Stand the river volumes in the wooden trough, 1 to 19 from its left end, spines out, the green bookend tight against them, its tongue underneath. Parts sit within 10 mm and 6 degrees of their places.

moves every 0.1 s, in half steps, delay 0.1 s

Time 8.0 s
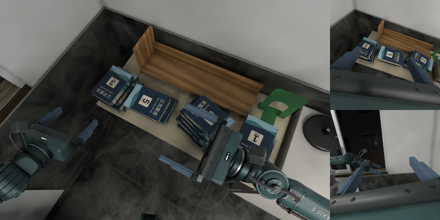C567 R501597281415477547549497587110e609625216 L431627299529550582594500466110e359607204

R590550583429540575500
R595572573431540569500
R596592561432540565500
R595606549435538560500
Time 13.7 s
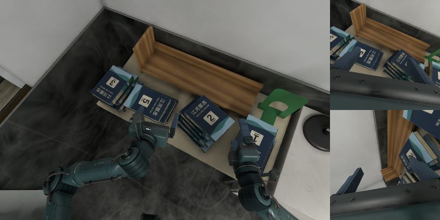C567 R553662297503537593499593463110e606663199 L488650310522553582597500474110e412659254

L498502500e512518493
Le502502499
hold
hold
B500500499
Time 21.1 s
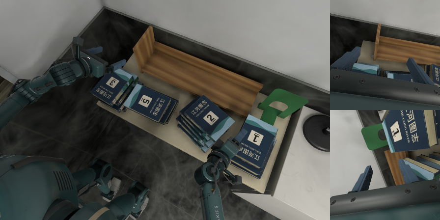C567 R561677295565541564470591472062e522634188 L441650371548553570583500444110e352662341

R585520441498518500500
R553514462
R518506486500504500500
hold
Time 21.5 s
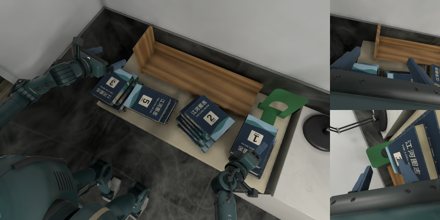C567 R575680285571542557467591474062e521629186 L441650371547553570583500444110e353662341

R500500500
R501504502
R510524519
R518546535500498500500
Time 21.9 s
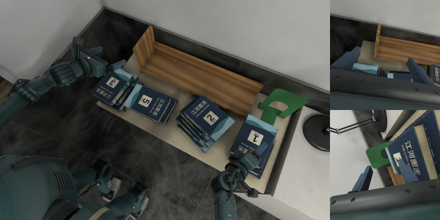C567 R576682286571542556467591474062e522632187 L441650371548553570583500444110e353662341

R515552529
R505538512
R500518500
R498512500
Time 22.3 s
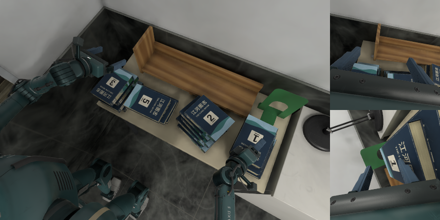C567 R578688290571541557468591474061e521641190 L441650371548553570583500444110e353662341

hold
hold
R484512473
R470512449
R461510434
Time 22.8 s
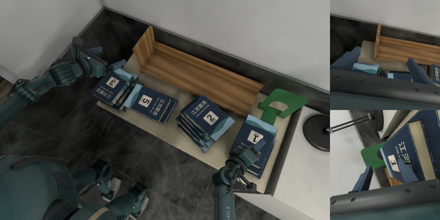C567 R576688287571541557468591474060e521636187 L441650371548553570583500444110e352662341

R462508439
R475490459
R483472479
R464470479e494438492
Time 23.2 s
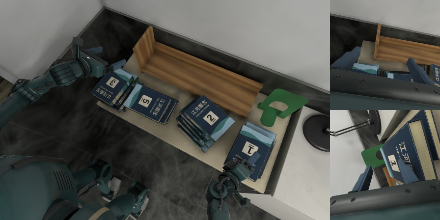C567 R570687277571542557467591474062e521620185 L441650371547553570583500444110e353662341

R430484466
R414494458500498500500
R417496460
R447498474
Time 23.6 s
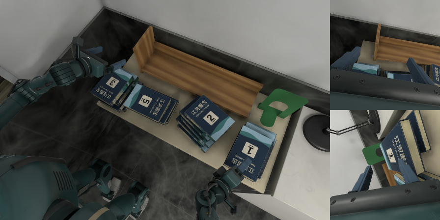C567 R556684270570542558467591473062e519608184 L441650371547553570583500444110e352662341

hold
R498500500
hold
R500502500500500498500
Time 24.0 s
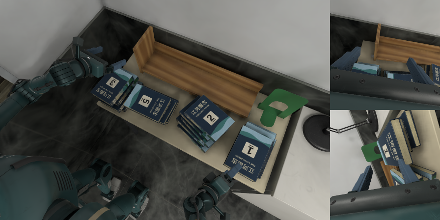C567 R552684268570542558467591473062e519607184 L441650371547553570583500444110e352662341

R498520500507500489500
R495540497515500481500
R491550496518500478500
R491548496518500476500
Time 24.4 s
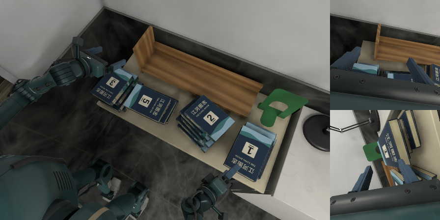C567 R551687268573534560473594478062e520614184 L441650371547553570583500444110e352662341

R490548498518500476500
R492546498518500478500
R511530513512500486500
R532512529505500495500
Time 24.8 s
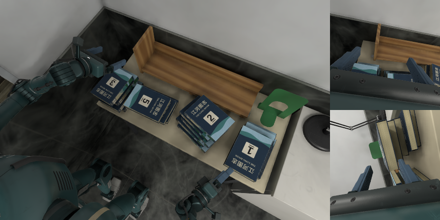C567 R550698267577512563491599492062e519637184 L441650371547553570583500444110e352662341

R546502538
R545502536
R528502521
R511498507
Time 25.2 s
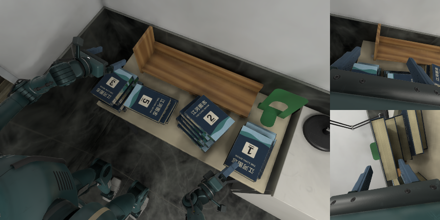C567 R557699274577510563492599494062e519641186 L441650371547553570583500444110e352662341

hold
R500500500500500500460
R500500500500500500460
R500500500500500500460
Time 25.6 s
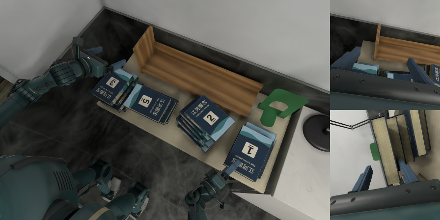C567 R559699275577511563492599493060e519641186 L441650371547553570583500444110e352662341

R500500500500500500460
R500498500500500500460
R500498500500500500466
hold
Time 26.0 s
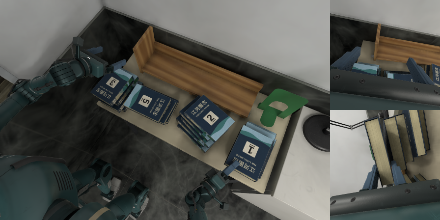C567 R559699275577510563492599493028e519641186 L441650371547553570583500444110e352662341

hold
hold
hold
hold
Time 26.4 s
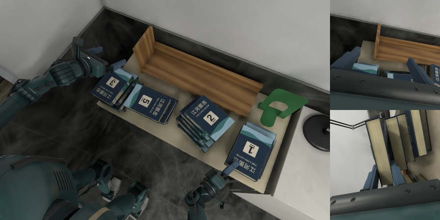C567 R559699275577509563493600494028e519642186 L441650371547553570583500444110e352662341

R502478507
R510456519500500502500
R524448545505502497500
R530448569515502489500
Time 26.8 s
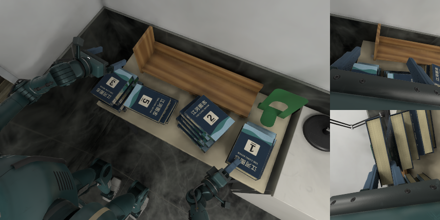C567 R560694277577512563491599492028e520639186 L441650371547553570583500444110e352662341

R504450573518502501500
R471444565516502517500
R445436556515502531500
R431436553518500535500
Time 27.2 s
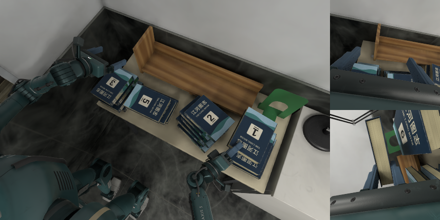C567 R558684291577512562483599502028e520644190 L441650371547553570583500444110e353662341

R425438551517500537500
R423442551517500539500 L501504494504500499460
R423446553516500541500e506524541 L511520472522498495460
R420450554518500544500e503534552 L524536444542498490460
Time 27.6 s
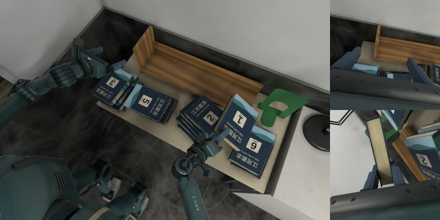C567 R541671303571531563450586513028e522647196 L442651369548548574583502445098e352664340

R415454557517500546500e500544566 L531544425553498487463
R414458557517502546500e497548578 L532544422555498485500
R411464558517502546500e492548589 L530544421553498485500
R409468559519502548500e485544593 L531544419555498485500
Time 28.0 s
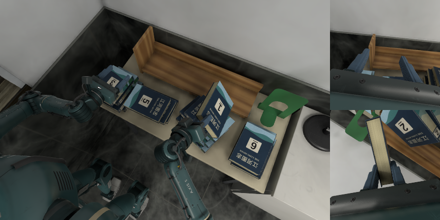C567 R523663315558548566424562522028e521656213 L448661353549513586585513449062e354675331

R409470559519500548500 L529542419555498485500
R409472559518502550500 L529542417555498485500
R406472561518502550500 L529544417555498485500
R406470563518502550500 L529542417555498485500
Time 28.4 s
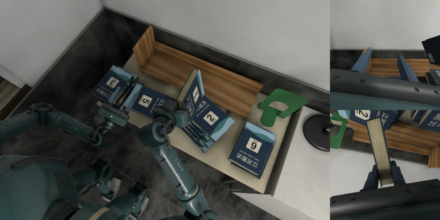C567 R507659325541558570409531528028e517662228 L454669338547478585588521457061e358681324

R404470560518502550500 L529540419553498487500e560518459
R407470559518502552500 L528530429549498488500
R407468559518502552500 L532506465535498490500
R412468556517502548500 L533484498522498493500
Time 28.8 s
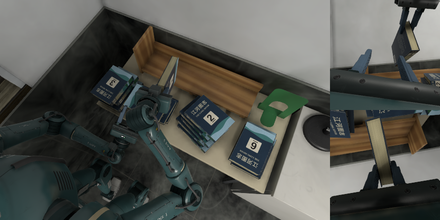C567 R485652340517562576406487531028e505669251 L461676323542443571591527468061e373685314

R441478537511500530500 L522480512511500497500
R478492513506500510500 L509492506
L502500500
hold
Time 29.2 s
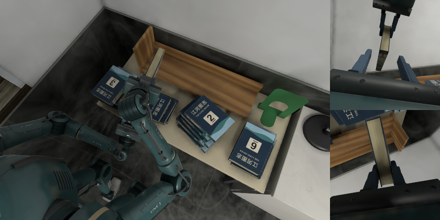C567 R477650344509561579408474531028e500670257 L464673324541439568591527469061e375684315

hold
R500498498504500501500
L506490510
L516472527496500499500
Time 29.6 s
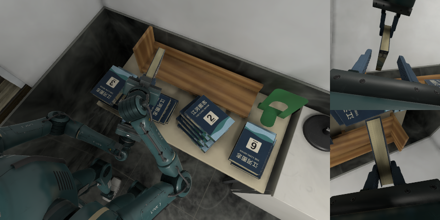C567 R477650344509560579409473530028e500670256 L464673325541439568591527469061e375684315

R500496500 L523460541495500497500
L523460541
L523464539498500500500
L522466536
